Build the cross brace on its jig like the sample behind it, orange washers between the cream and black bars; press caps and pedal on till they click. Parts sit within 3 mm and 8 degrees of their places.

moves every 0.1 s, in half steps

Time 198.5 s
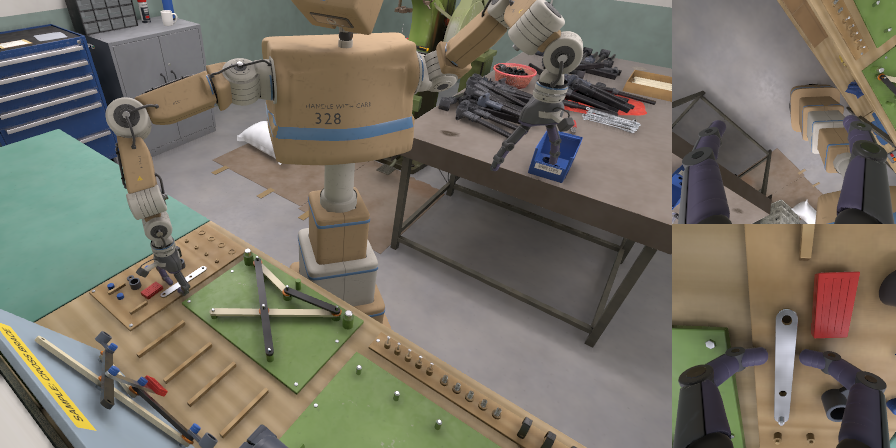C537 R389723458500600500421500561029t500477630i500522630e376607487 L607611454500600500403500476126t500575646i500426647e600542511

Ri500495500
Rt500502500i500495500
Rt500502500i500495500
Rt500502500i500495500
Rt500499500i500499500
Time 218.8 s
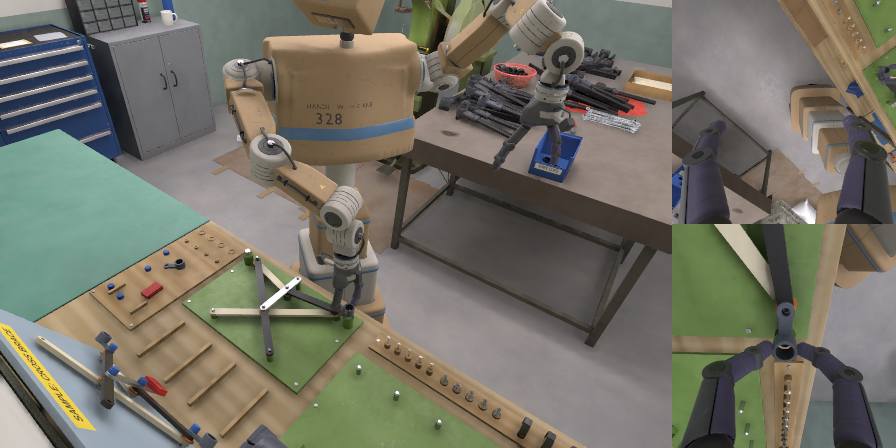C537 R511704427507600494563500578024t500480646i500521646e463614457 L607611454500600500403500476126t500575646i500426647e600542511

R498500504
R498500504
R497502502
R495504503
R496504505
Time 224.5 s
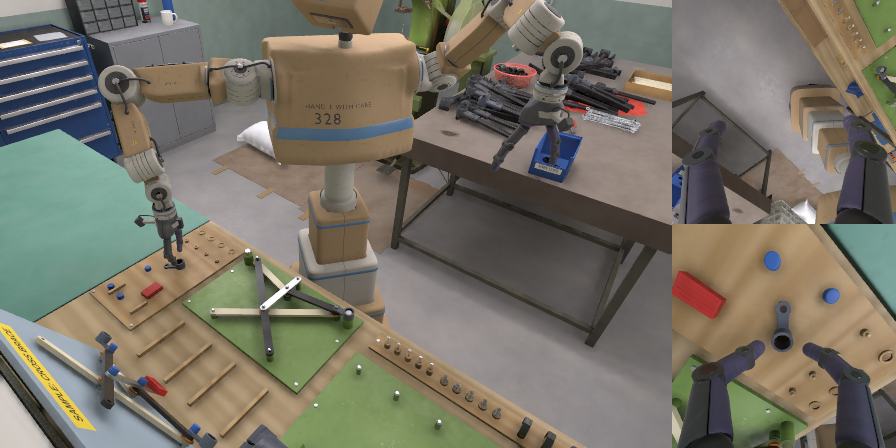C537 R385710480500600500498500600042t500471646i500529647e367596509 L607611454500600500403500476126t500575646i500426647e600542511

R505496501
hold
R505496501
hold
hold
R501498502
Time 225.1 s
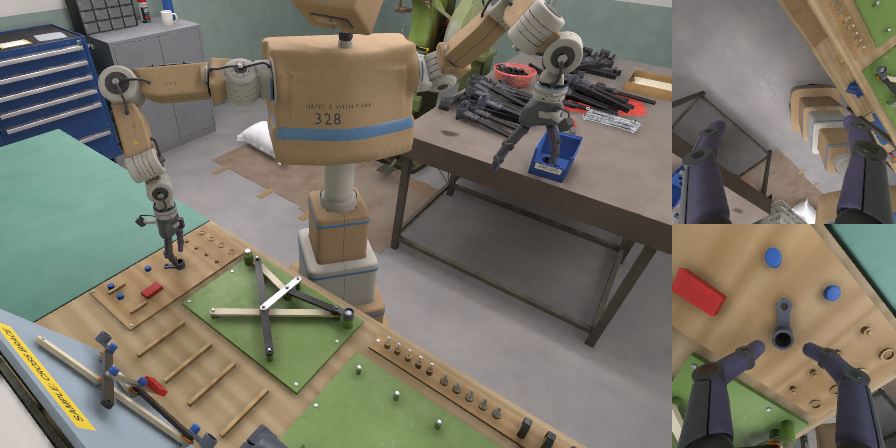C537 R386710480500600500498500600042t500471646i500529647e367596509 L607611454500600500403500476126t500575646i500426647e600542511

R501508502
R501518502501498502500
R500522500
R500522500500500500500
R499516503
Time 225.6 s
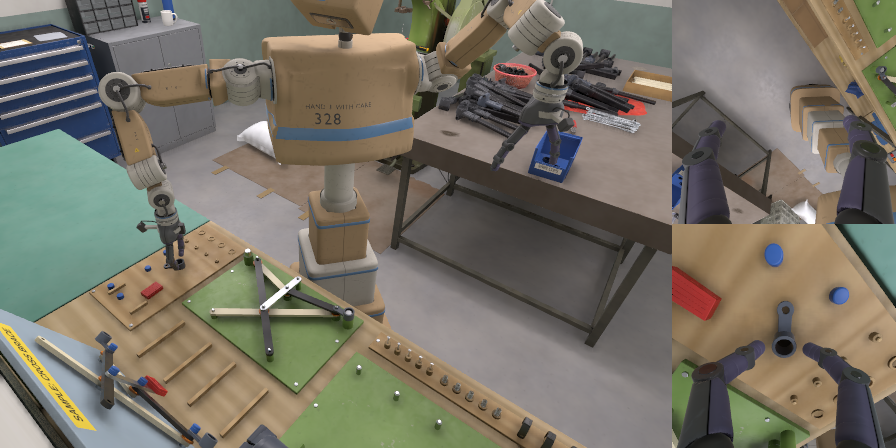C537 R386715480500600500497500600042t500471646i500529647e368598505 L607611454500600500403500476126t500575646i500426647e600542511

R502510503
hold
hold
hold
Rt500506500i500495500
hold
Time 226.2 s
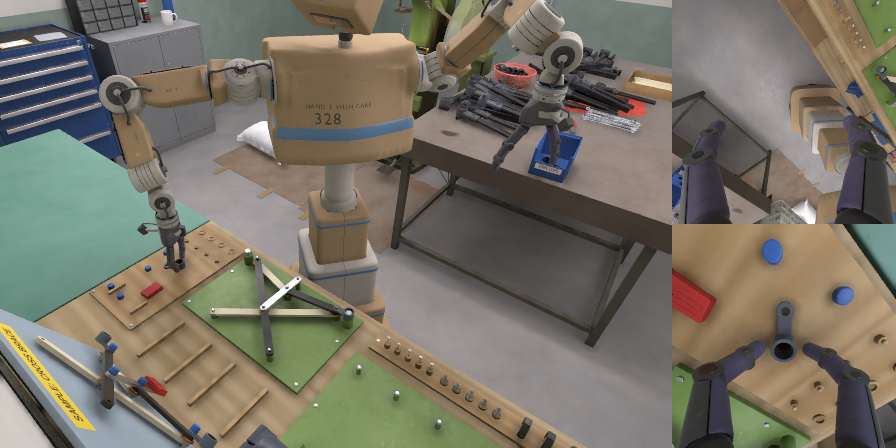C537 R386717480500600500497500600039t500472646i500528647e368599504 L607611454500600500403500476126t500575646i500426647e600542511

Rt500506500i500495500
Rt500506500i500495500
Rt500506500i500495500
Rt500506500i500495500
Rt500504498i500494498
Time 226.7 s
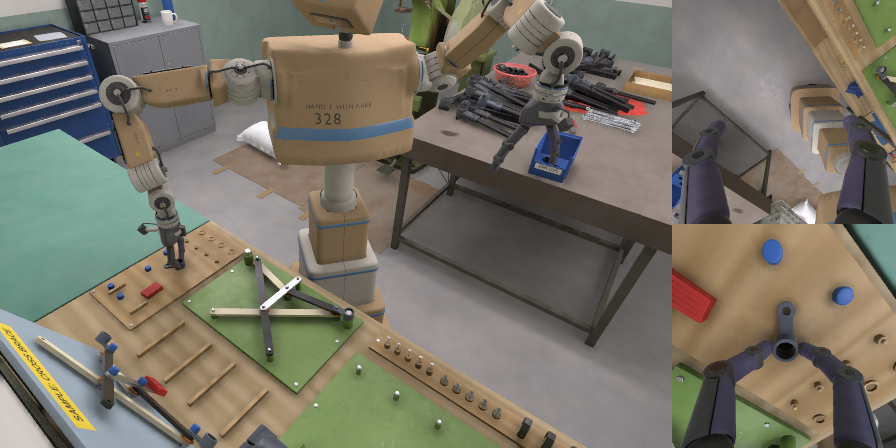C537 R386717480500600500497500600026t500481647i500523647e368599504 L607611454500600500403500476126t500575646i500426647e600542511

Rt500509496i500484494
Rt500515493i500476490
Rt500516493i500476490
R501492502t500516493i500476490
R502482503500498500500t500516494
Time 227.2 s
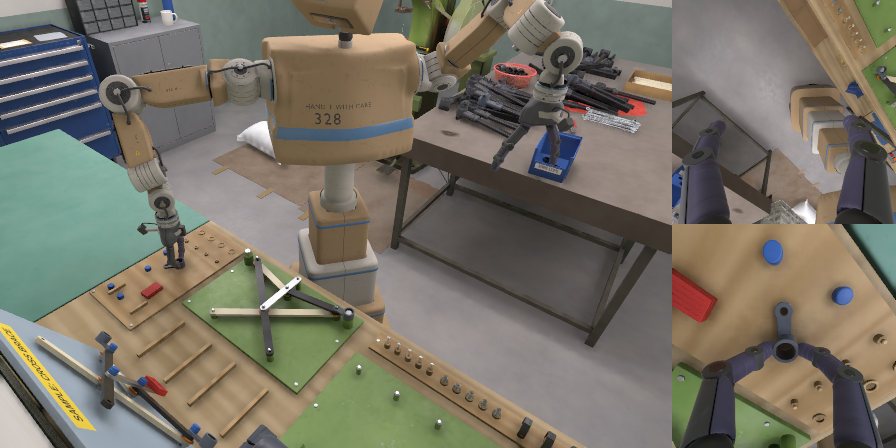C537 R386716480500600500497500600023t500482645i500521646e368599504 L607611454500600500403500476126t500575646i500426647e600542511

R512470504500484500500
R526462505500464500500
R544462506500444500500
R555468509500426500500
R562476509500416500500
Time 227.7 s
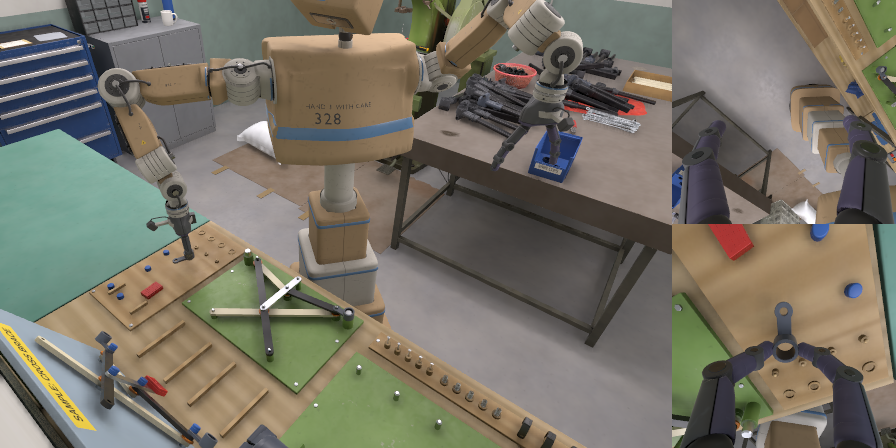C537 R396708481500600500451500587023t500482646i500521646e367597506 L607611454500600500403500476126t500575646i500426647e600542511

R564480508500414500500
R564484508500414500500
R563486511500414500500
R563488511500414500500
R563488511502416499500e520520448
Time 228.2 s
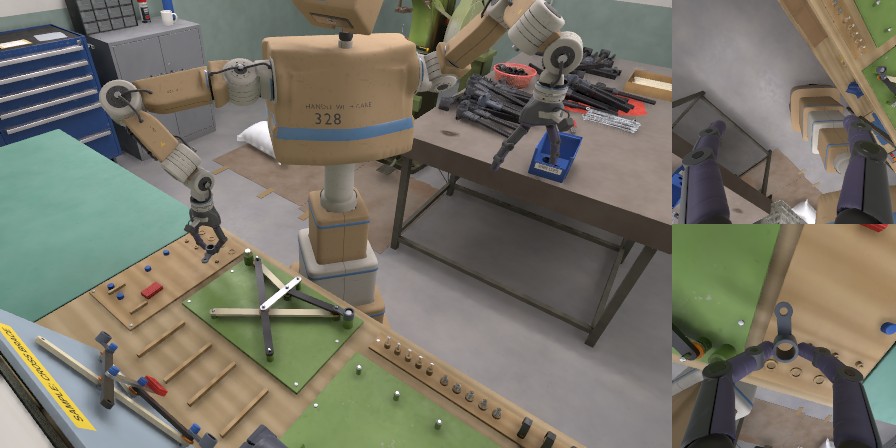C537 R412704483500600500403500525023t500482646i500521646e370601498 L607611454500600500403500476126t500575646i500426647e600542511

R565490510502414499500
R564490508500414500500
R562490509500416500500
R564490508502414499500
R559490508502422499500
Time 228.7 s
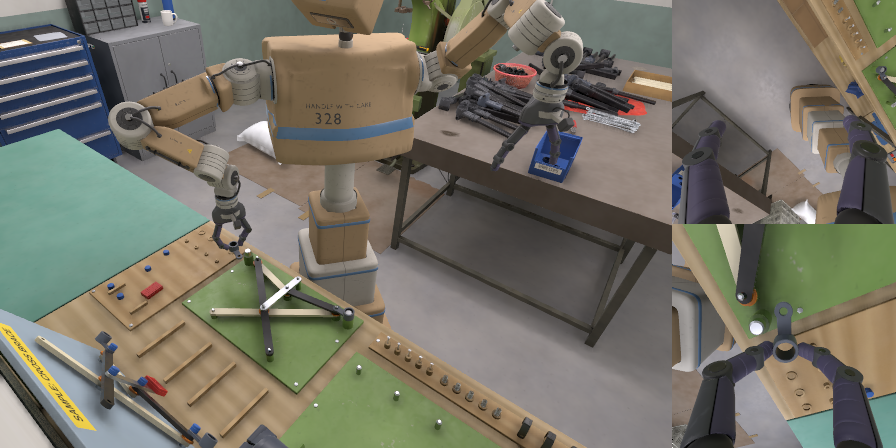C537 R429702485500600501415501448023t500482646i500521646e380608482 L607611454500600500403500476126t500575646i500426647e600542511

R552490508500432500500
R539492507500448500500e545512451
R526496505500466500500e533504466
R512496504500482500500
R505496504
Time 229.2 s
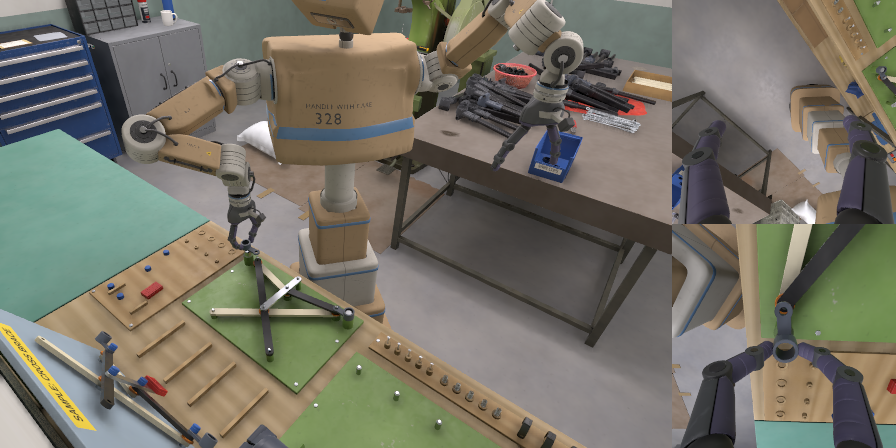C537 R436701486500600500439500421023t500482646i500521646e389611471 L607611454500600500403500476126t500575646i500426647e600542511

R502498503
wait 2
R501498502500500500500
hold
R502502503497508499500
R503508505496516500500
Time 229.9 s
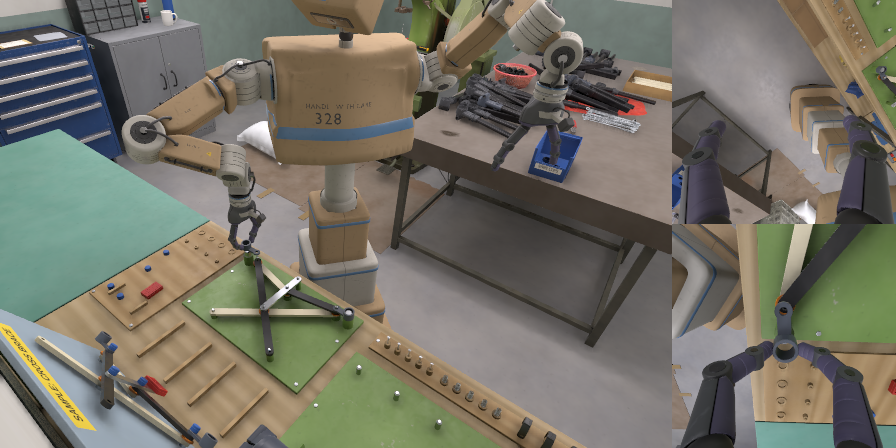C537 R437702486500600500437500423023t500482646i500521646e390612471 L607611454500600500403500476126t500575646i500426647e600542511

R502508503
R502506503500504500500
R501504502
R501502502
hold
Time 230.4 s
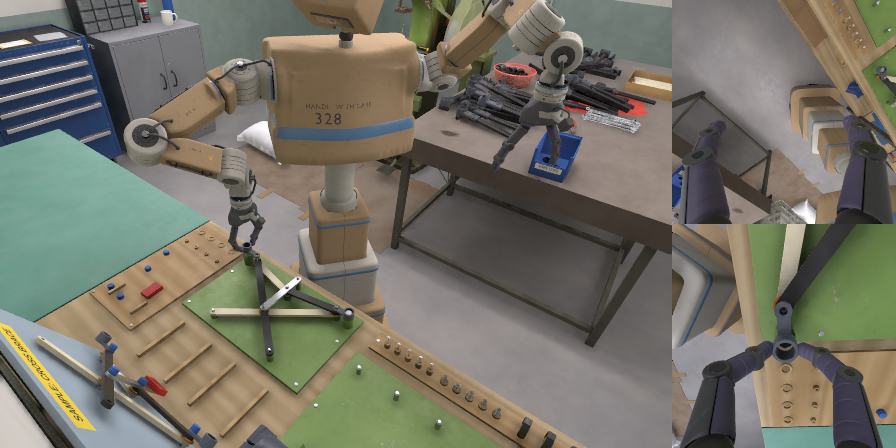C537 R437704486500600499433500426023t500482646i500521646e390613471 L607611454500600500403500476126t500575646i500426647e600542511

R502500503
hold
R501502502
R501504502
R499504503
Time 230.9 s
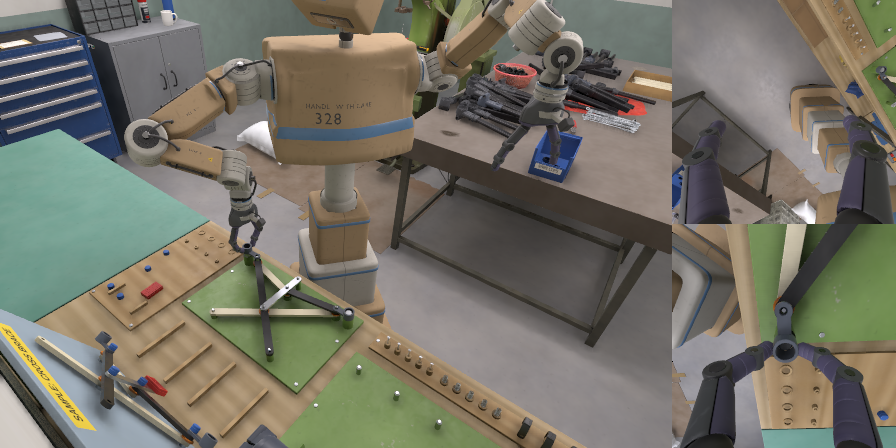C537 R437705486500600499433500426023t500482646i500521646e390614472 L607611454500600500403500476126t500575646i500426647e600542511

R499506503
R501508502
R501508502
R501506502
hold
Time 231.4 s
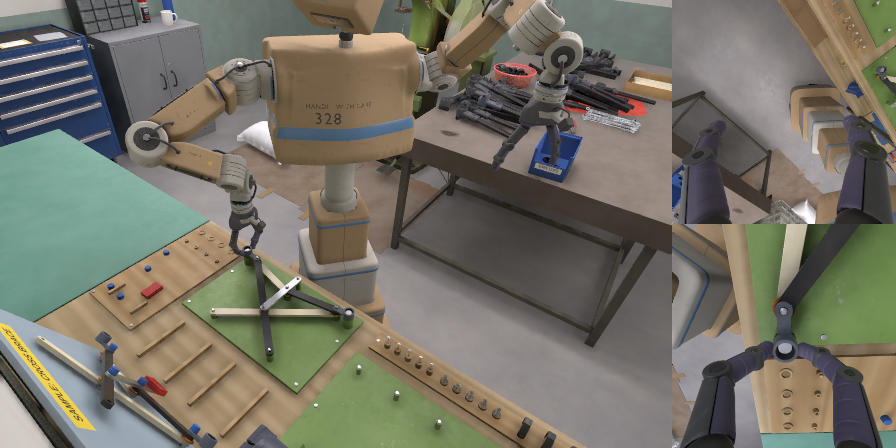C537 R437708486500600499433500426023t500482646i500521646e390615472 L607611454500600500403500476126t500575646i500426647e600542511

hold
hold
R502496503498500501500t500508498i500487496
Rt500500499i500499500
Rt500498500i500502500
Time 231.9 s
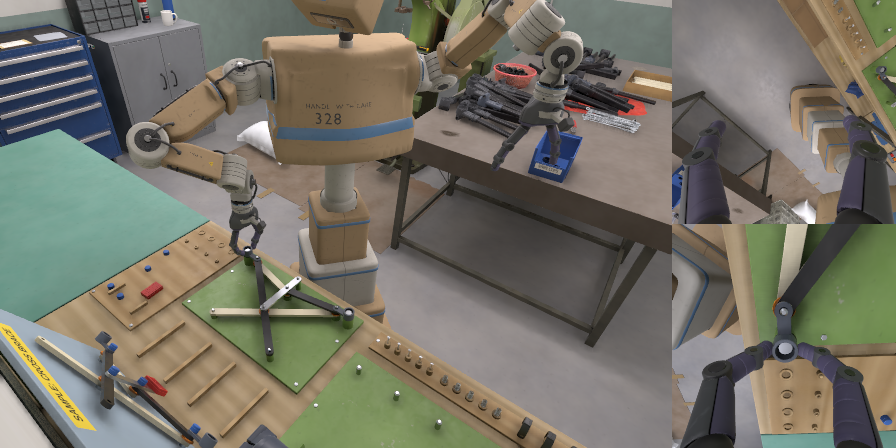C537 R437708486500600499433499426025t500480646i500522646e390616472 L607611454500600500403500476126t500575646i500426647e600542511

R499498503t500497500i500504500
Rt500492500i500507500
Rt500491500i500507500
Rt500494500i500503500
Rt500498500
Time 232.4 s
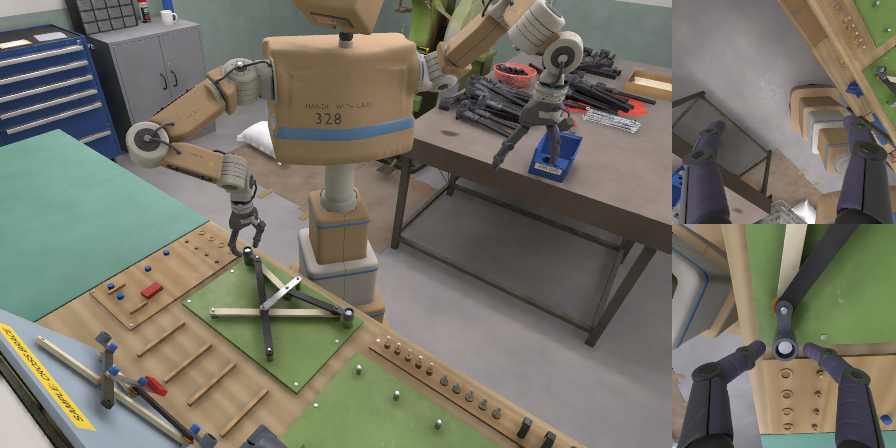C537 R437708486500600499433499426042t500471646i500529647e390616472 L607611454500600500403500476126t500575646i500426647e600542511

R501492502
R501482502
R497470499500504500500
R487456494499510498500
R464464480499522498500
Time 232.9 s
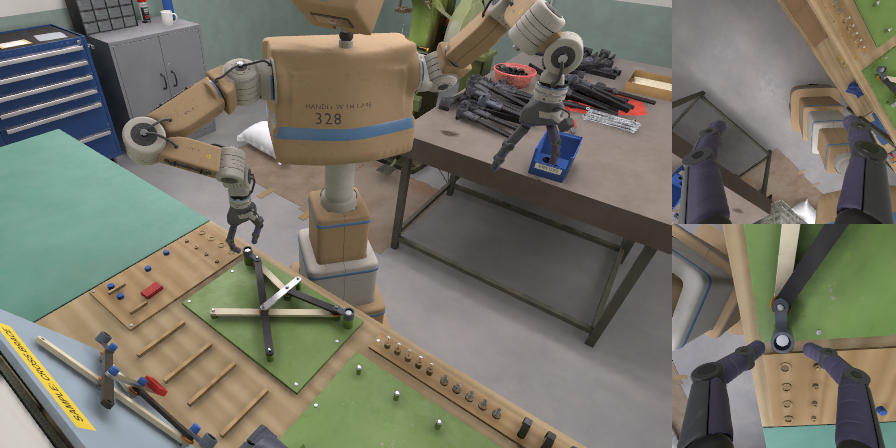C537 R436702485501600498430499428042t500471646i500529647e388612473 L607611454500600500403500476126t500575646i500426647e600542511

R436490464497540499500
R414510452496554498500
R407516447493558497500
R406516450493560497500
R408514453493560497500
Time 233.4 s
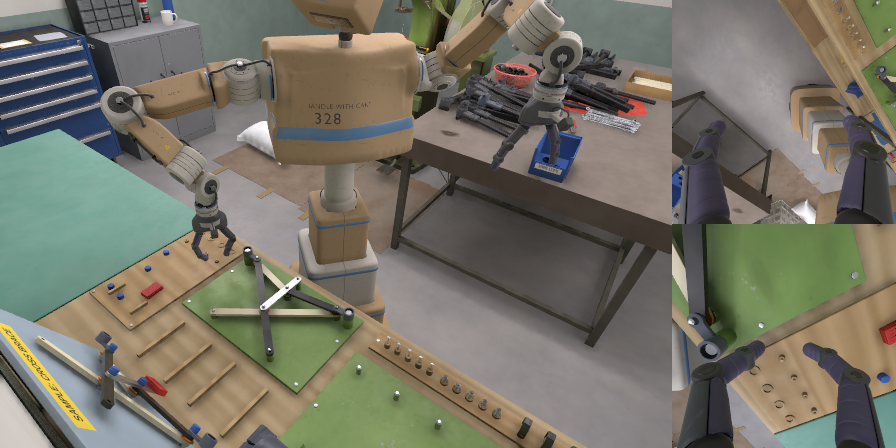C537 R414704472501600495405500468042t500471646i500529647e372602493 L607611454500600500403500476126t500575646i500426647e600542511

R406516454493562500500
R407516456494562501500
R407516459494562501500
R408516460492562502500
R413514464492560502500
